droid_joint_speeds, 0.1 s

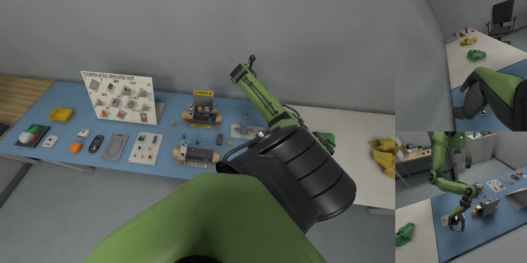R joints 10 49 88 -105 166, 411 -629 233, 43 -62 -65, -90 -38 -24, 26, tips 15 18 124, 15 75 126, 6 43 74, -10 41 66. Torso joints 820. Base. Camera 104 -35 757, 40 -26 -88, -54 -84 0

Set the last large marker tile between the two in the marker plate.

[0.00, 0.02, 0.02, -0.02, 0.00, 0.73, 0.000, 0.000, 0.000, 0.000, 0.000, 0.000, 0.000, 0.000, 0.000, 0.000, 0.000, 0.000, -0.102, 0.000, 0.000, 0.00]
